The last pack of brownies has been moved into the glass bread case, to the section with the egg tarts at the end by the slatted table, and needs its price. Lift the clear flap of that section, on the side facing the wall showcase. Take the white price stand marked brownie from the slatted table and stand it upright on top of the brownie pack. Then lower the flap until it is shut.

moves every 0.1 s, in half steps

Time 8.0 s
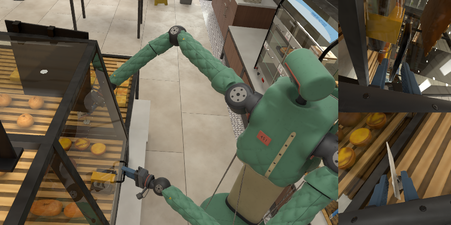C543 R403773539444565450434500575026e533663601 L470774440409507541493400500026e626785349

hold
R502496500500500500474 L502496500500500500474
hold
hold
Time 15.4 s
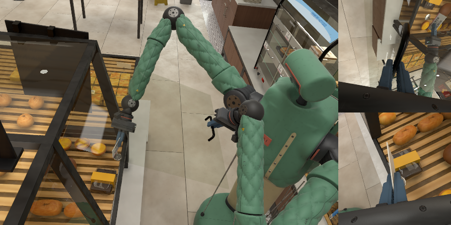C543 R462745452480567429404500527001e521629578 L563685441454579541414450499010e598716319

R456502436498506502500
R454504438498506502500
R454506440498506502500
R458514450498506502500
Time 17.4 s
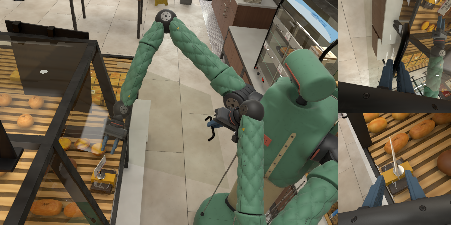C543 R452746446476567430406500533040e515628570 L563685441454578542414450499010e598716319

R553462582508500498500e564448532
R559470586508500496500e566454532
R563478590510502496500e568460536
R561484592510504496500e568466534 L502492498
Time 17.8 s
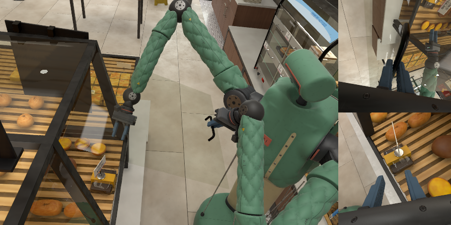C543 R462740462476571433406500534040e532617579 L563685441454578542414449499010e598717319

R561492596508504496500e570470534
R557498596508506498500e568478532
R553502598508508498500 L500498498500500502500
R545506602508512496500 L494516498500500506500
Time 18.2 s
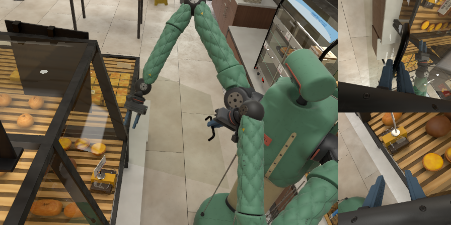C543 R475739485474575439408500538040e550611588 L563685441454578542414449499010e599717319

R535510606506514496500 L484542498500500512500
R521512604504518498500 L472568498500500516500
R509514604504520498500 L464584498500500518500e546592490
R497514598504520498500 L456592498500500520500e554598492
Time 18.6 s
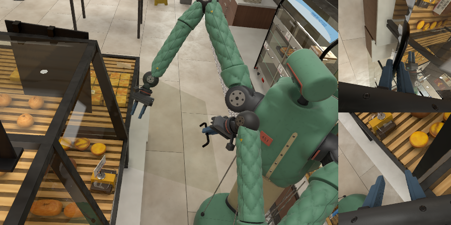C543 R480742508468577445413500550040e565610595 L559698441445572542420440500010e606729317

R489512582502520498500 L450594498500500520500e558594492
R484506564502518500500 L444594498500500520500e560586492
R486502542502512500500 L442588498500498522500e556578498
R492500522 L436586498500498522500e554574502
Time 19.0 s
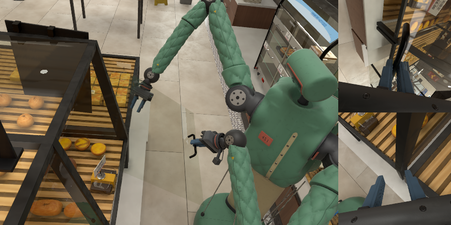C543 R477744521463578450420500560040e570610598 L550715441436564542429430500010e618747316

L432584498500498522500e552570506
L428580498500500522500e548564510
R504498500 L424576498500500524500e544560514
L422572498500498524500e534554520
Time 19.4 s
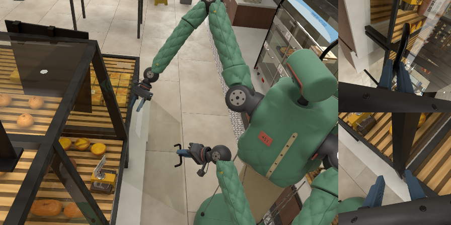C543 R476745523463578451420500561040e570610598 L534736441426552542443418500010e628761318

L420568501500498524500e526548524
L418562501500498522500
L414560501500500522500
L412554501500500524500
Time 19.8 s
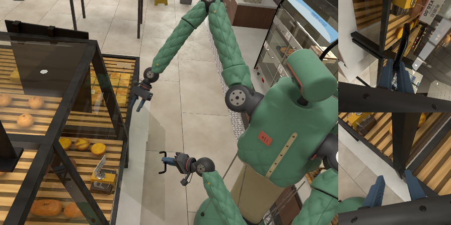C543 R476745522463579451420500560040e570610598 L517751441418540542456410500010e634771323

L408552501500498524500
L406546501500498524500
L404542501500498524500
L402536501500498522500
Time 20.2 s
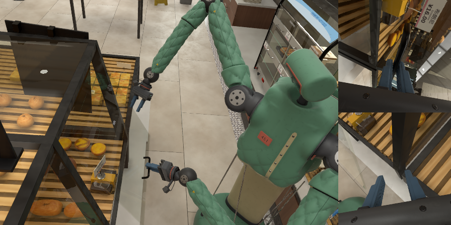C543 R476745523463579451420500561040e570610598 L498764440413525542472404500010e633778331

L404532501500498522500
L412524503500498520500
L420518503500498518500
L430512502500498516500
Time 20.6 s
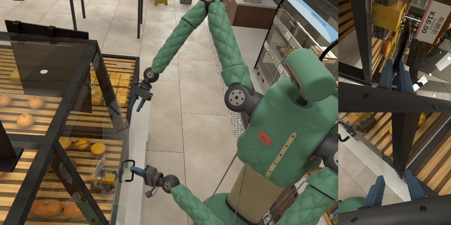C543 R476745522463579451420500560040e571610598 L479772440410512542486401500010e628783342

L446506502500498512500
L462500502500498508500
L474496502
L482494502500498502500
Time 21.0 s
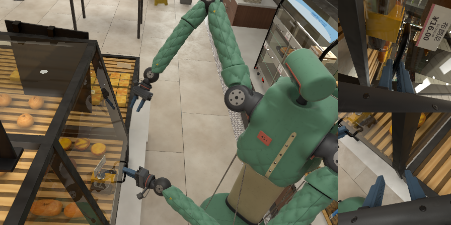C543 R476745523463578451420500561040e571610598 L471774440410507542492400500010e625784348

L488498502500498502522
R502496500
hold
L492498502
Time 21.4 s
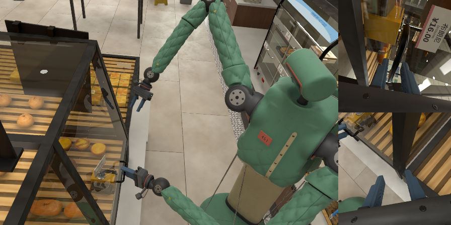C543 R476745523462578451420500561040e570610598 L469774440410506542493400500032e624784349

hold
hold
hold
hold
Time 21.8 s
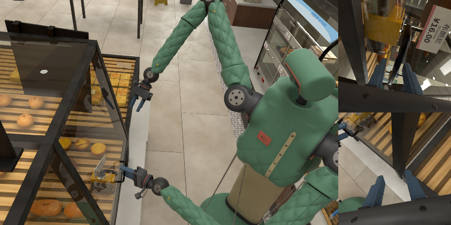C543 R476745523463578451420500560040e571610598 L469774440409506542493400500032e624785349

hold
hold
hold
hold
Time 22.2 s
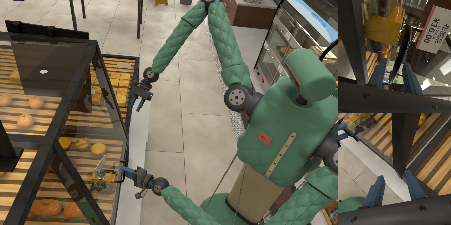C543 R476745523463578451420500560040e571610598 L469774440409506542493400500032e624785350

hold
L504494500
hold
L504496500
hold
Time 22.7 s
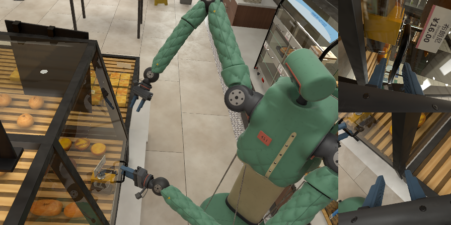C543 R476745523463578451420500560040e571610598 L469774440409506542493400500032e625785349

hold
L528494482
L556492464500500500518
L578492448
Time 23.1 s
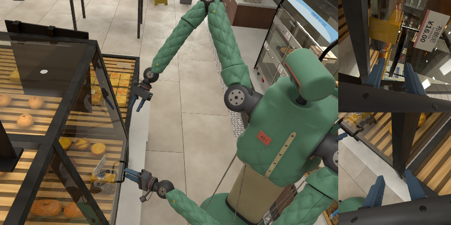C543 R476745523463578451420500560040e571610597 L476774435409507541493400500048e630785345

L584488445
L578490448
L564492458
L550494468
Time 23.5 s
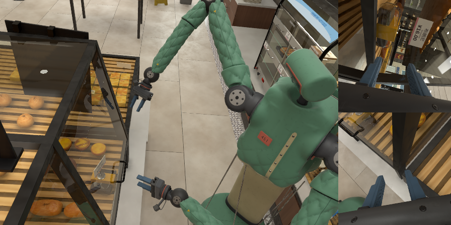C543 R476745523462578451420500561040e571610598 L492772425409507541493400500050e644786333

L536494478
L522496488
R504496500500502500500
hold
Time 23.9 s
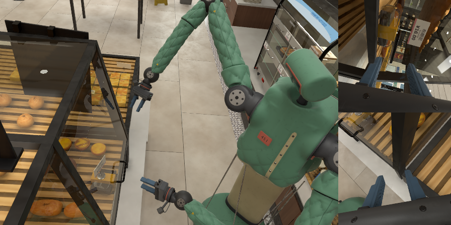C543 R476745523462579451421500561040e571610598 L495772423409507542493400500050e649786330

hold
L502496500
hold
R502496500
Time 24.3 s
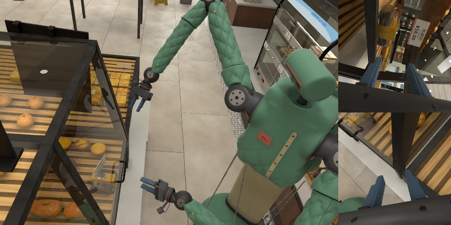C543 R476745523462579451421500561040e571610597 L495772423409507542493400500050e649786330

hold
hold
hold
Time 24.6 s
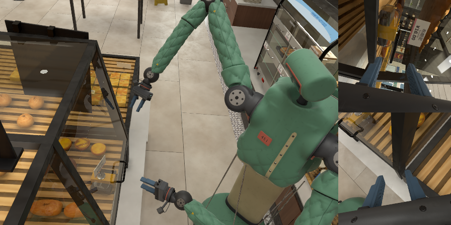C543 R476745522462579451421500561040e570610597 L495772423409507542493400500050e649786330

hold
R504496500
done
